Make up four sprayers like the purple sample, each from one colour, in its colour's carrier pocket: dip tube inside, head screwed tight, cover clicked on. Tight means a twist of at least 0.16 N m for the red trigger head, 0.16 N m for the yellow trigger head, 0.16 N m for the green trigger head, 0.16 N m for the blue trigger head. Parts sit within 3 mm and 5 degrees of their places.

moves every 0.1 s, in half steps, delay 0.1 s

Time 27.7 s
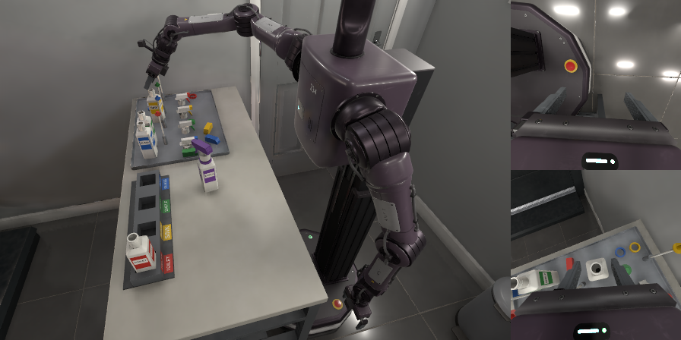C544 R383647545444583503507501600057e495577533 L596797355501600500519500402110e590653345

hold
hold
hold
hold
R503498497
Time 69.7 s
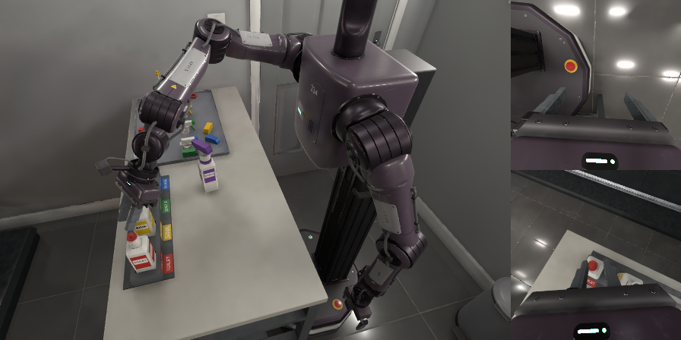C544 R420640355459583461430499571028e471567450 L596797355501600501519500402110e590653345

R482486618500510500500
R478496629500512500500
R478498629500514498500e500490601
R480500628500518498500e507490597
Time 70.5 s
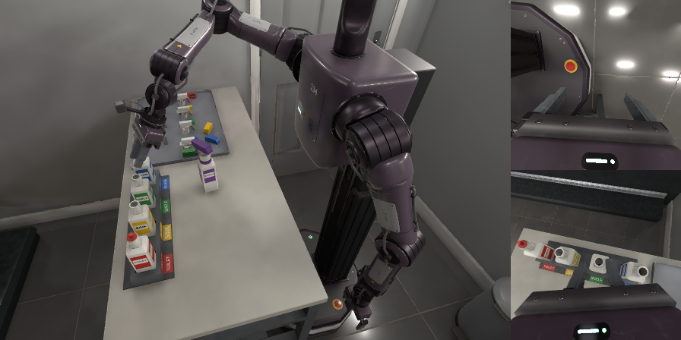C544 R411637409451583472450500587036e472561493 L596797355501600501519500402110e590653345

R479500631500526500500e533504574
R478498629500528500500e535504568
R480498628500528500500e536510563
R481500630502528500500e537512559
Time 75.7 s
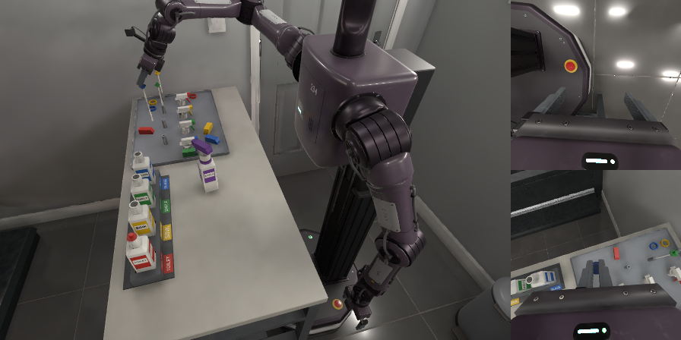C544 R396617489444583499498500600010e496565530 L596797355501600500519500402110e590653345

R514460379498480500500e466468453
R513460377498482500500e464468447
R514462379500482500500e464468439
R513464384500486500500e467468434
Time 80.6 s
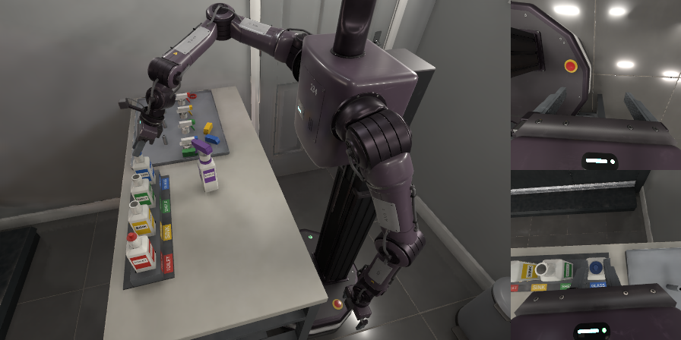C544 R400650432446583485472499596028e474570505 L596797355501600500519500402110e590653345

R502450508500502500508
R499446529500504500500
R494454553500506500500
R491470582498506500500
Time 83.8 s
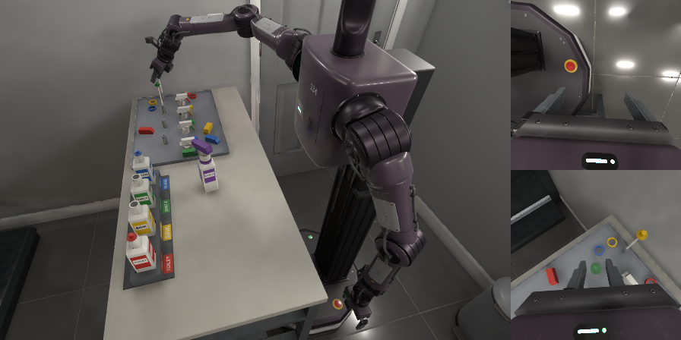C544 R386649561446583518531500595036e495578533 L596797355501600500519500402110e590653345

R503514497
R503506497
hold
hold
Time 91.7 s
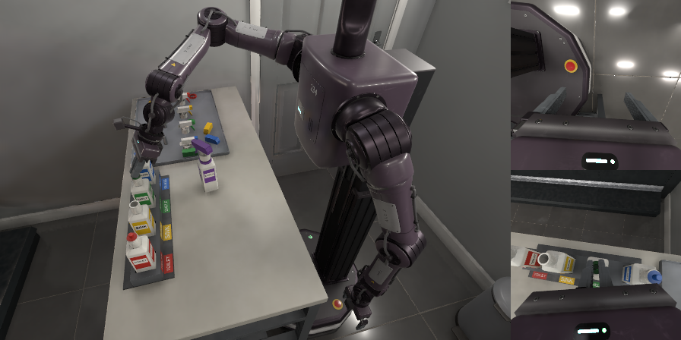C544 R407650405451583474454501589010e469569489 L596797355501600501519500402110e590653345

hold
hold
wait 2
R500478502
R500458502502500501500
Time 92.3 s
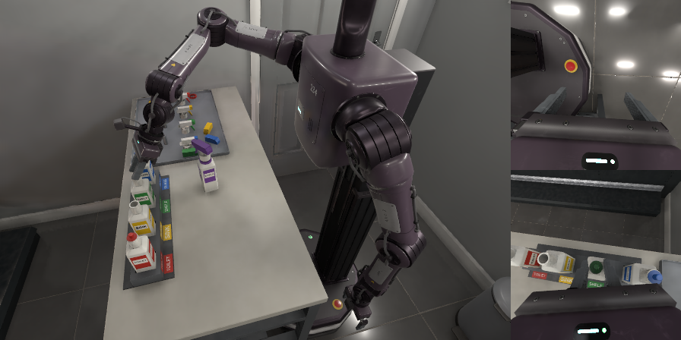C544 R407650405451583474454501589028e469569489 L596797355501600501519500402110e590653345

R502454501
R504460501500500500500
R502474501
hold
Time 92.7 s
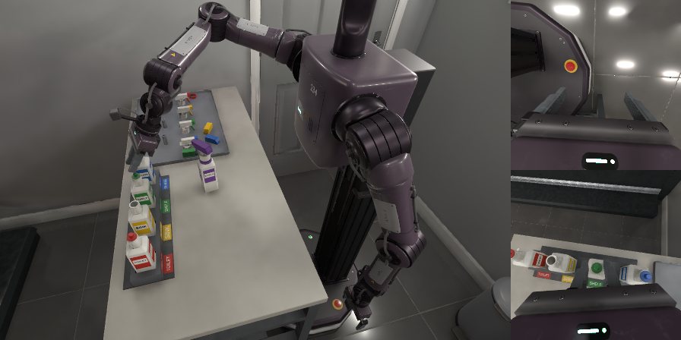C544 R407641405450583474454500589028e470566489 L596797355501600501519500402110e590653345

hold
hold
hold
R502498501 B500496501
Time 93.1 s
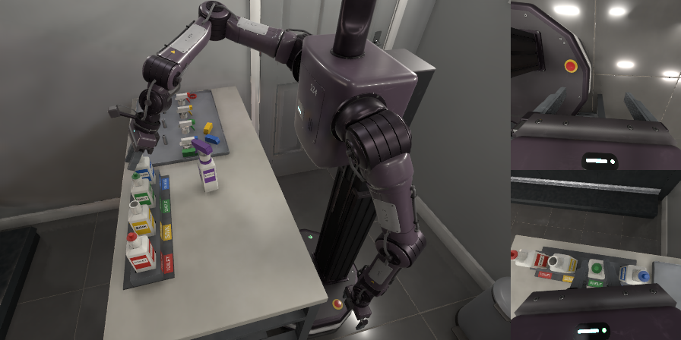C544 R407640405450583475454500589028e470565489 L596797355501600501519500402110e590653345

B500486504
B500472508
B500458511
B500449513
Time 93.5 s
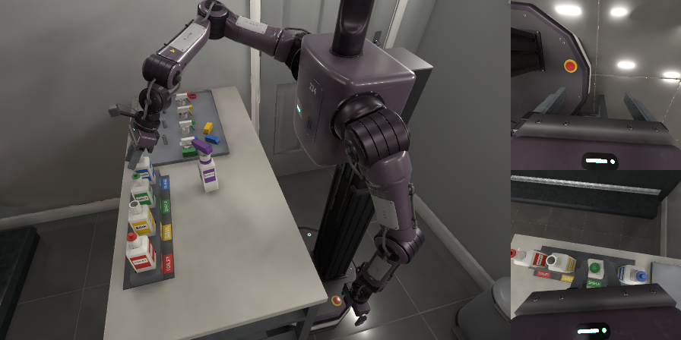C544 R406640407451583474453499588028e468565495 L595798360501600501520501402110e590653351

B501446514
B501448514
B500454512
B500464510
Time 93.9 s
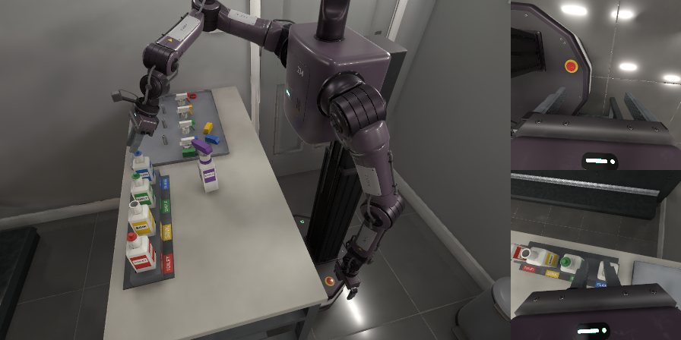C544 R401640426452583472450500586028e460565513 L593797386501600500524500403110e588653375

B500478506
B500492502
hold
hold
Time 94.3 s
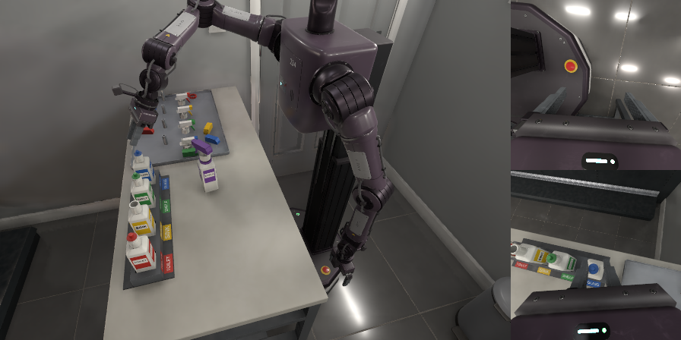C544 R399640434453583471448500585028e456565521 L592797397501600500526500403110e587653386

hold
hold
hold
hold
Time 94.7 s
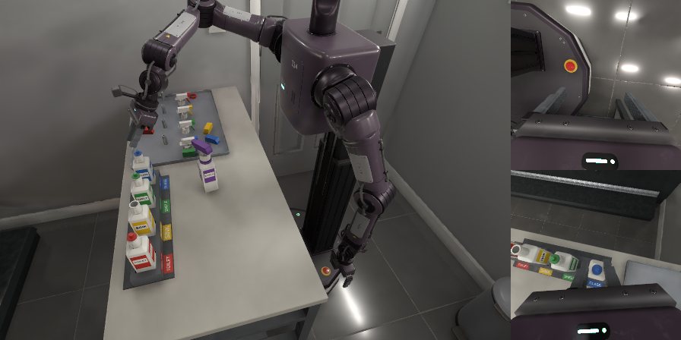C544 R400640432452583471448500585028e456565521 L592797396501600501526500403110e587653386

hold
hold
R498498527500502500508
R494498558500506500500
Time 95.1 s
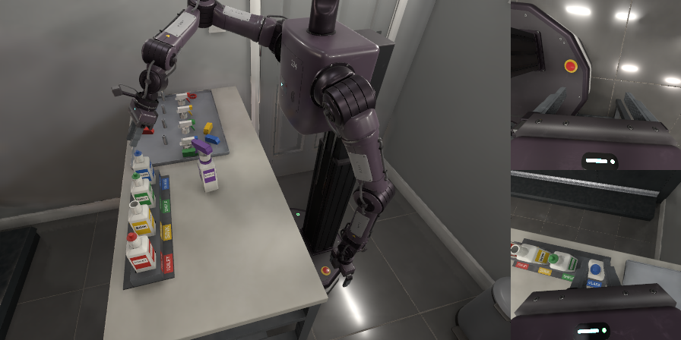C544 R400640432452583471448500585028e456565521 L592797396501600501526500403110e587653386

R487498591500510500500
R483498614500512500500
R482496625500514500500
R482496625500516500500e536504583
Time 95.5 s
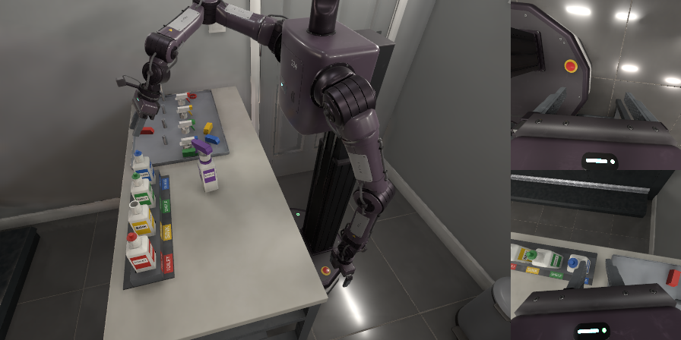C544 R397640451451583474454500589036e460566536 L592797396501600501526500403110e587653386

R482498625500520500500e539506577
R482498625500524500500e540512568
R481500627500526500500e541514562
R481498627500530500500e540514554
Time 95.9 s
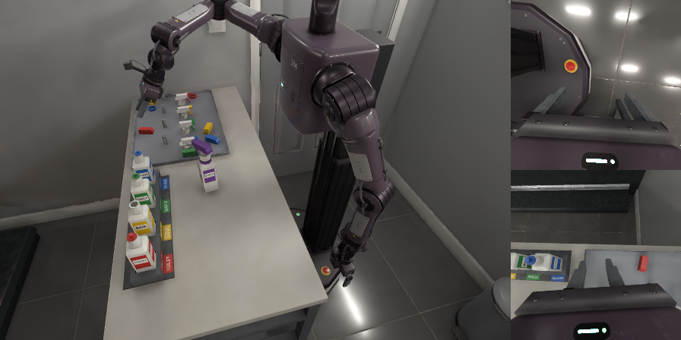C544 R393640482447583483470500595036e471569557 L592797396501600501526500403110e587653386

R483496627500532502500e539516548
R483496627502532502500e535516541
R483498627502534500500e532514533
R483498627500534500500e531512529
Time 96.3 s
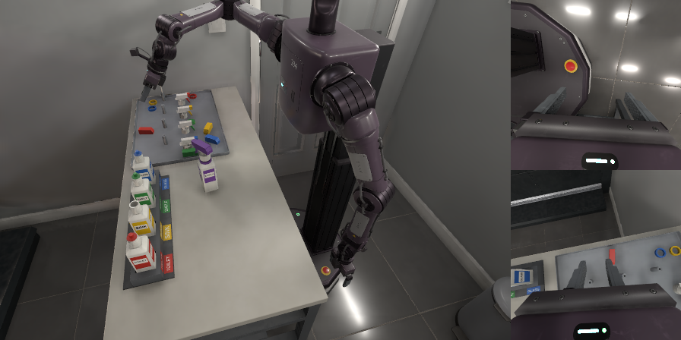C544 R389639511444583497494500600036e480573567 L592797396501600500526500403110e587653386

R484496624500532500500
R485496626502530500500
R484496624502526502500
R484498624500524502500
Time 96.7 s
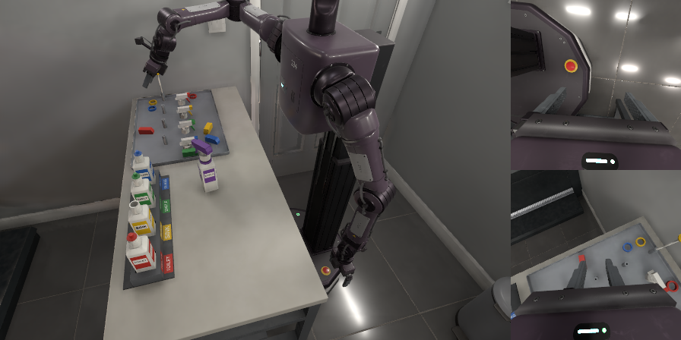C544 R385639540445583510518500598036e487576572 L592797396501600501526500403110e587653385

R484496624500520500500
R484496622500518500500
R484496620500516502500e507500505
R485498618502512502500e502498502
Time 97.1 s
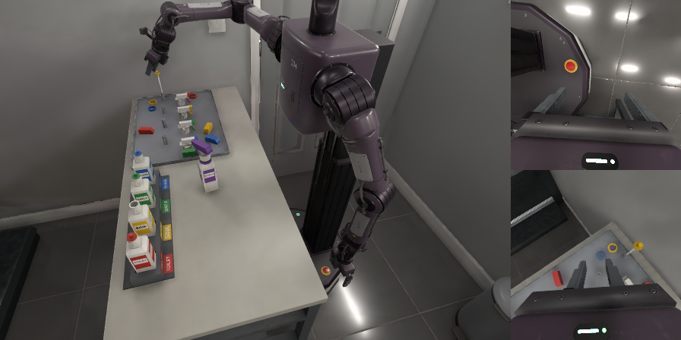C544 R382639565447583517531501595036e489578574 L592797396501600500526500403110e587653385

R487504606502508500500e497498496
R491514589
R493522556500502502500
R498528527
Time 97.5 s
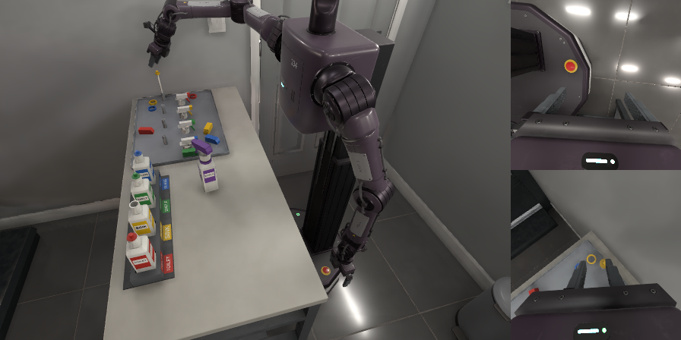C544 R378642590448583521538500593036e489578574 L592797396501600500526500403110e587653386

R501518508
hold
hold
hold
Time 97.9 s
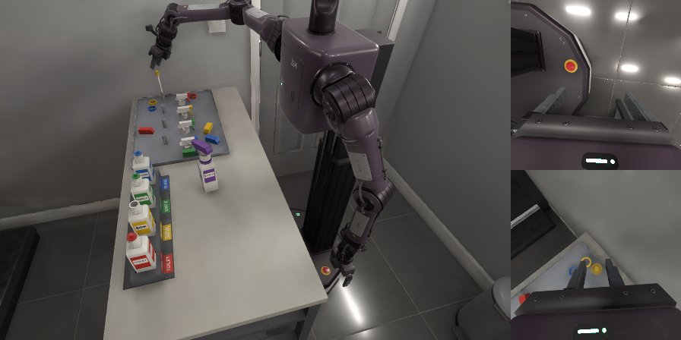C544 R378645593448583521538500593036e488579574 L592797396501600501526500403110e587653386

hold
hold
R504496497
R503496495
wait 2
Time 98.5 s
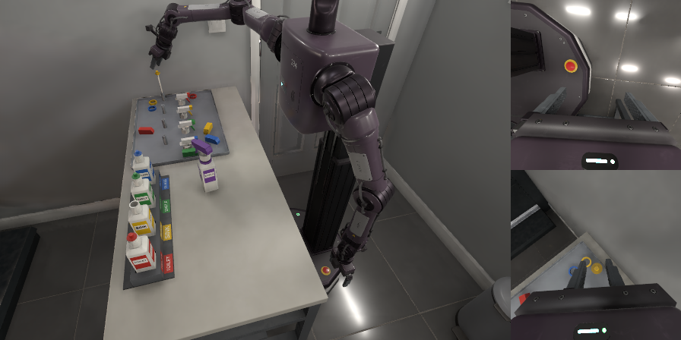C544 R378645592448582521538500593036e489579574 L592797396501600500526500403110e587653386

hold
R504508497
R504520499
R504524499
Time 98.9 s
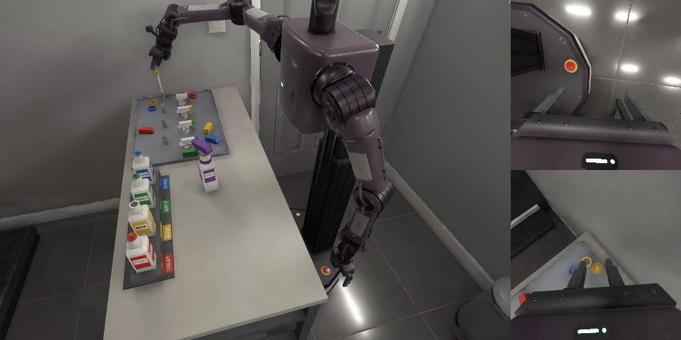C544 R378647592448582521538500593036e488579574 L592797396501600500526500403110e587653386

R502522500500500500464
R502514498
R502506498
hold
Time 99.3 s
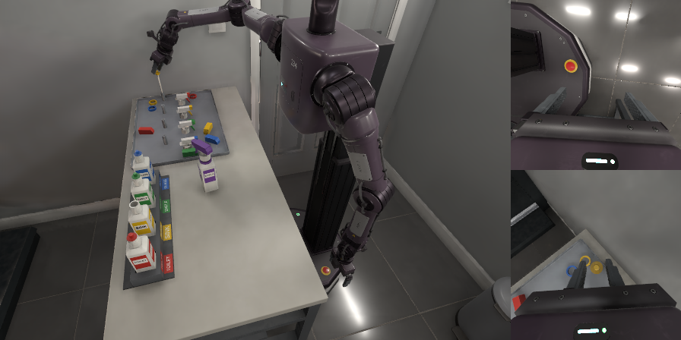C544 R378651592448583521538500593036e488580573 L592797396501600500526500403110e587653386

R504498499
hold
hold
hold
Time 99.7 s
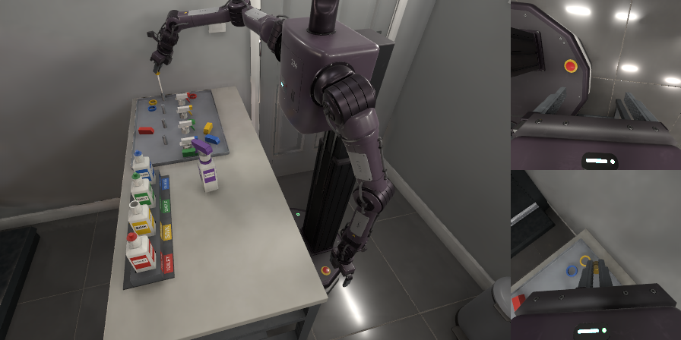C544 R378652592448583521538500593009e488580573 L592797396501600500526500403110e587653386

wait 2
R504470497
R504440497
R505422493
R506414487
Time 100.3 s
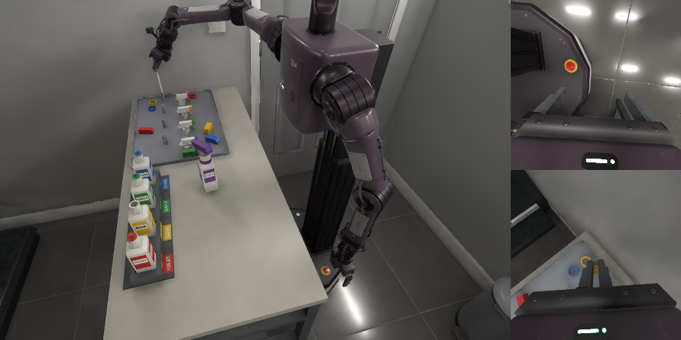C544 R378646592448583521538500593009e489579574 L592797396501600500526500403110e587653386

R508422462
R511434435502498500500
R517446408502494500500e500484498
R524456387500492498500e501478496
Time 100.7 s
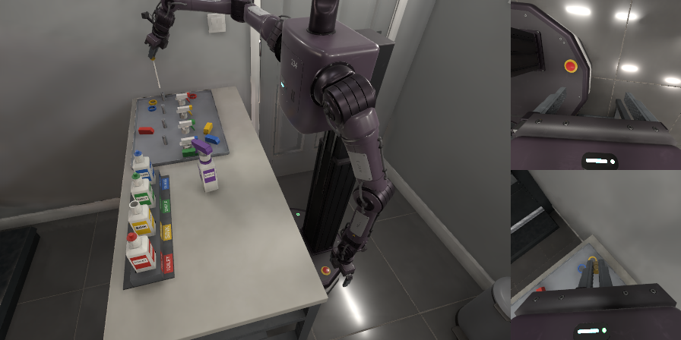C544 R379629584447582521537500593009e490576574 L592797396501600500526500403110e587653386

R526460378500488498500e495480493
R524462376500486500500
R522464375498486500500
R524466374498484498500
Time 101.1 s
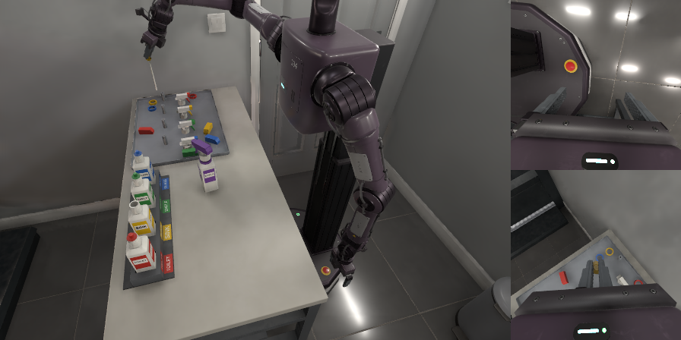C544 R384620558446582517529499596009e489572573 L592797396501600501526500403110e587653386

R524466374500480498500
R524464374500478500500
R525464374500478500500e478456467
R525464374500476500500e480448463
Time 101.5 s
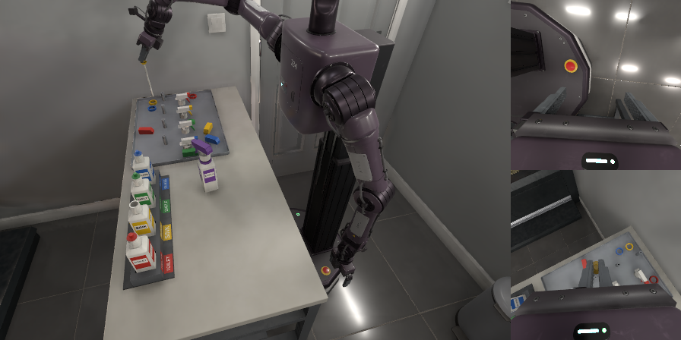C544 R388612527444582508513500599009e482564566 L592797396501600501526500403110e587653386

R525464374500472500500e481446459
R525468374498470498500e483450456
R524472374498470500500e478462453
R525476374500468500500e475470449
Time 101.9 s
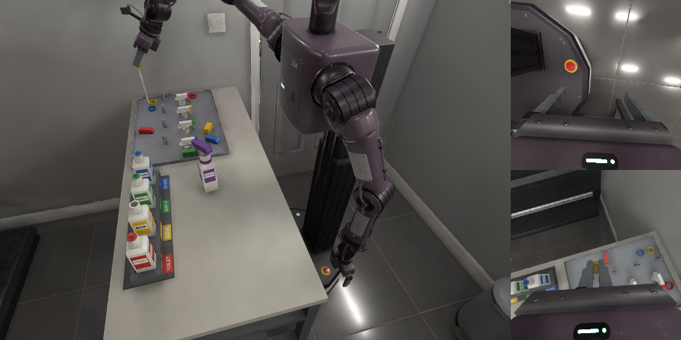C544 R393604499444583496492500600009e478554556 L592797396501600501526500403110e587653386

R527480372500468500500e475472445
R527482372500468500500
R527488372498468500500
R527492372498468500500
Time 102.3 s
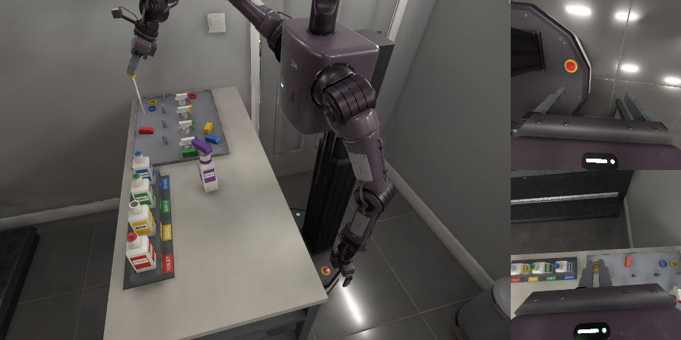C544 R397601474446583484471499596009e473549547 L592797396501600501526500403110e587653386

R525494372500470500500e476482427
R527496372500472500500e479484422
R527498374498474500500e482490420
R527498374498474500500e486494415
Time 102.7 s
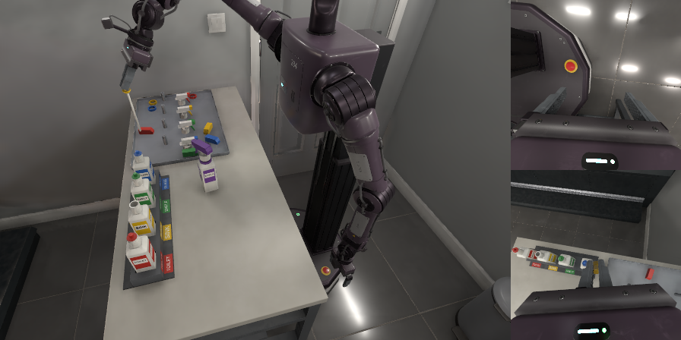C544 R402600444452583472450499586009e467545530 L592797396501600501526500403110e587653386

R527498374498476500500e488496407
R528498376500480500500e492502402
R526498376500482500500e495510397
R526498376498484502500
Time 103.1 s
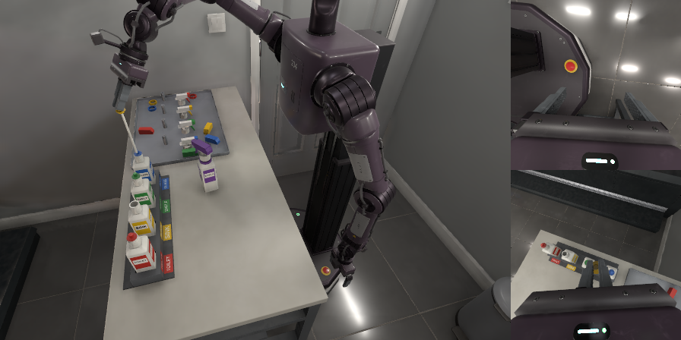C544 R408600416458583464435500576009e465544510 L592797396501600501526500403110e587653386

R526500378498486502500
R527502384498488500500
R522512401498490500500
R516522424498492502500
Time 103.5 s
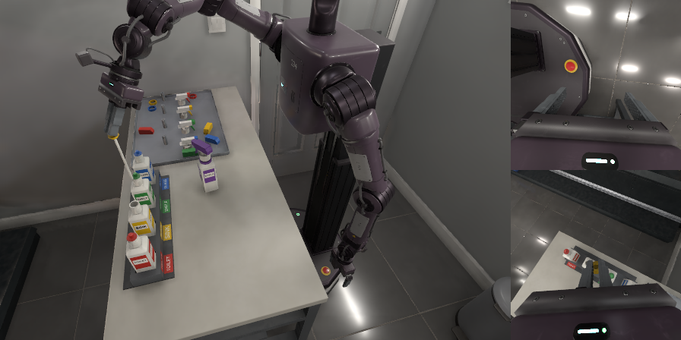C544 R413601388462583459427500568009e467547485 L592797396501600501526500403110e587653386

R509532460
R504534489
R500522502
hold
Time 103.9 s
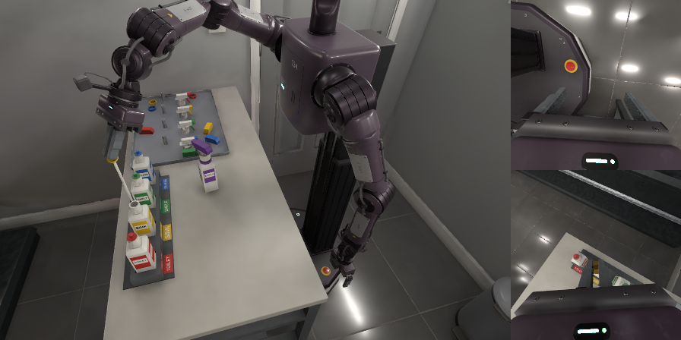C544 R415607376463583457424500565009e470552475 L592797396501600501526500403110e587653386

hold
hold
R503498504
hold
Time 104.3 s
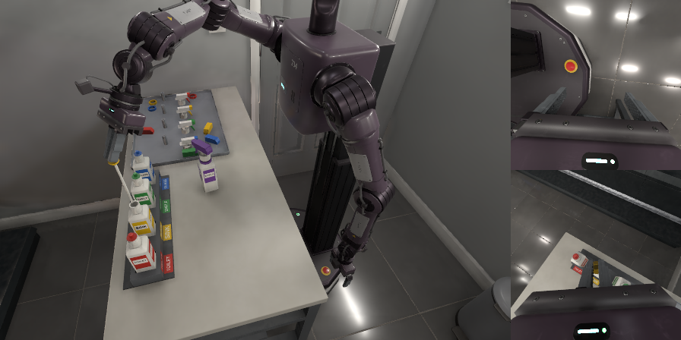C544 R415608376463582457424500565009e469553475 L592797396501600501526500403110e587653386

R499502506
R497510509502498498500
R499522508
R501532506
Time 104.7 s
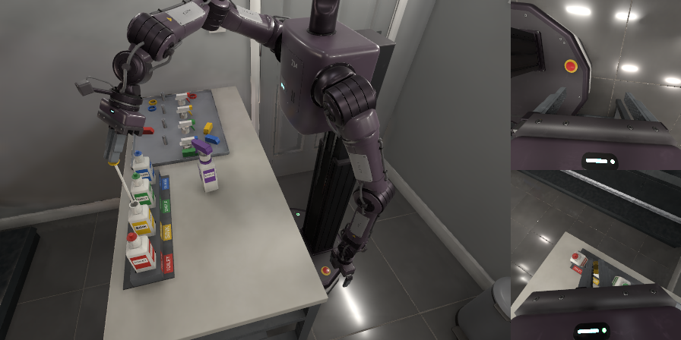C544 R414609376464583458424500565009e469553475 L592797396501600501526500403110e587653386

R501546504
R501562504
R503578504
R502588502
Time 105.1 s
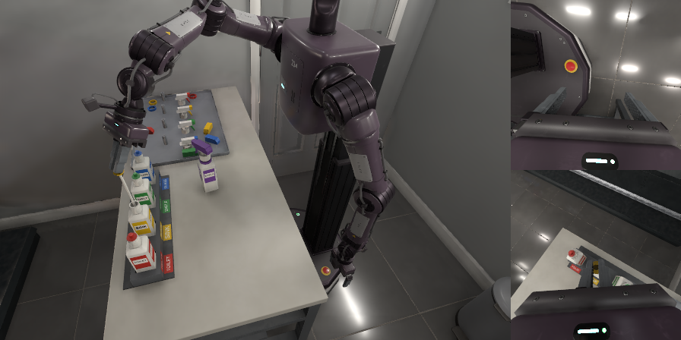C544 R414620377464583458424500565009e466558476 L592797396501600501526500403110e587653386

R503586504
R503578504
R503564504
R503548504
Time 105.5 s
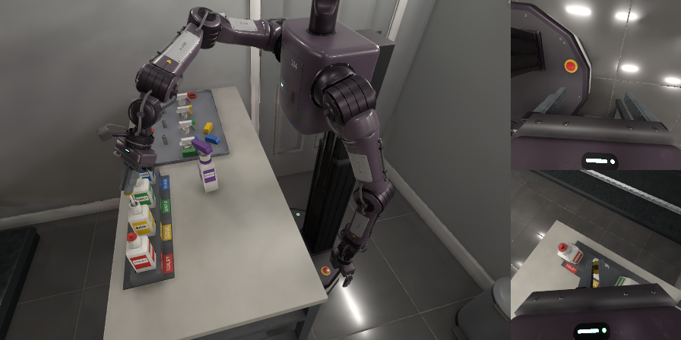C544 R414639377464583458424500565009e463567476 L592797396501600501526500403110e587653386

R503534504
R503522504
R503514504
R500510502
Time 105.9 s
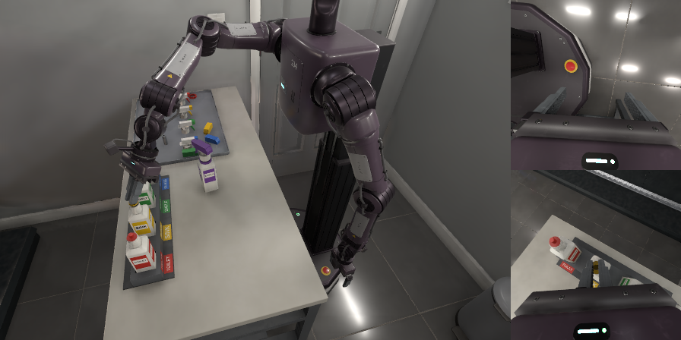C544 R414648377464583458424500565009e462572476 L592797396501600501526500403110e587653386

R500506502
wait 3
R503500504500500500519
hold
hold
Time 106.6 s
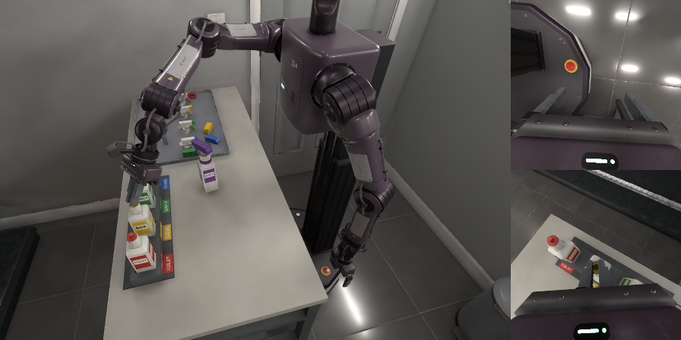C544 R414650377464583458424500565009e462573475 L592797396501600501526500403110e587653386

hold
hold
hold
R502498502
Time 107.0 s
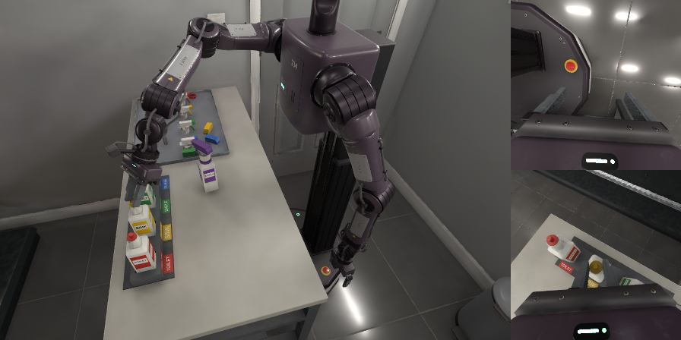C544 R414650377464583458424500565028e462573476 L592797396501600501526500403110e587653386

hold
hold
hold
hold
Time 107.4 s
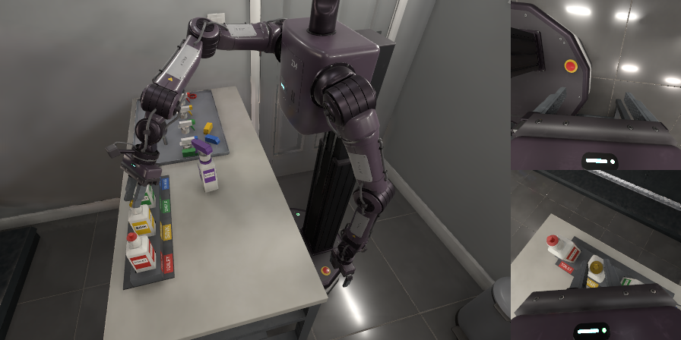C544 R414650377464583458424500565028e462573475 L592797396501600501526500403110e587653386

hold
R501498506
R501498508
hold
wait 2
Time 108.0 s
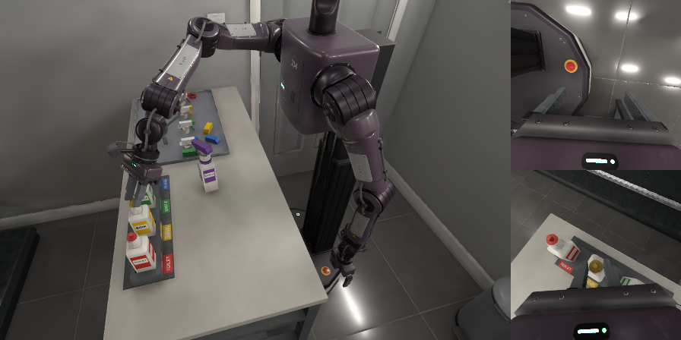C544 R414650378464583458424500565028e462573476 L592797396501600501526500403110e587653386

R501474504
R502452510500502500525e505468505
R501446532502504500500
R504454558502506498500
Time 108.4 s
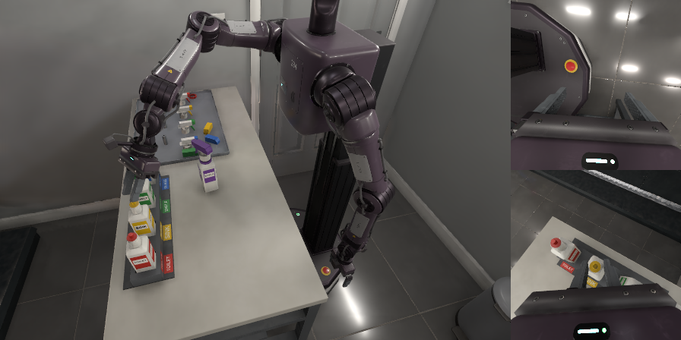C544 R414643379464583458425500566028e462569477 L592797396501600501526500403110e587653386

R504468586502508498500
R504484611504510497500
R504492623503512495500
R505496625503514495500
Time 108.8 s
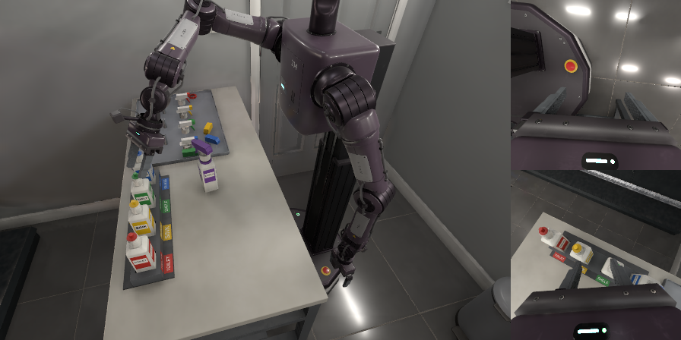C544 R415637399462585462429500571053e458562493 L592797396501600501526500403110e587653386

R507500627505516495500e497486594
R507502627505518495500e505486590
R505504627505522493500
R505506627507524493500
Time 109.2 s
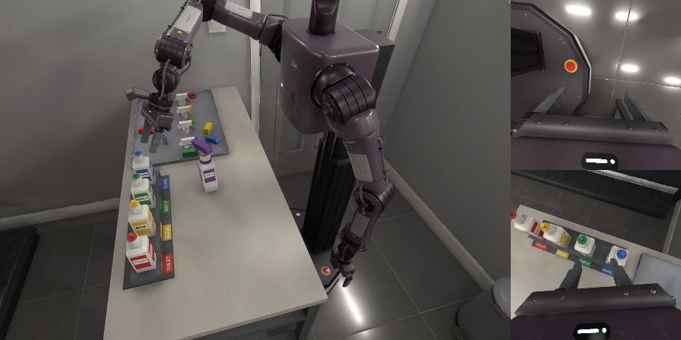C544 R417638430461587471441500581053e458558521 L592797396501600501526500403110e587653386

R505512627507524491500
R507518627507526491500
R507526627507528491500e523512575
R506532623505528491500e528510572
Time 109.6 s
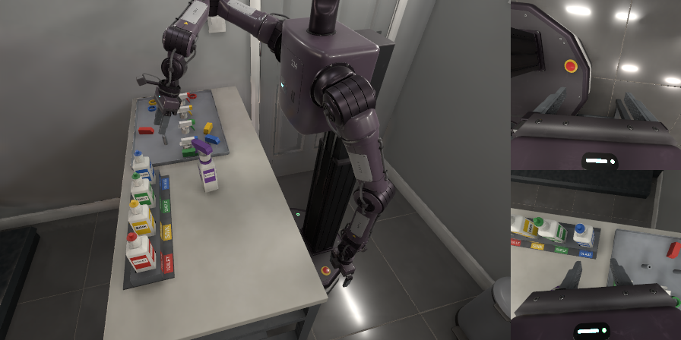C544 R418641455462590481456500590053e462560535 L592797396501600501526500403110e587653386

R506536621505528491500
R508542618504526489500
R509548614504526489500
R506552610503524491500
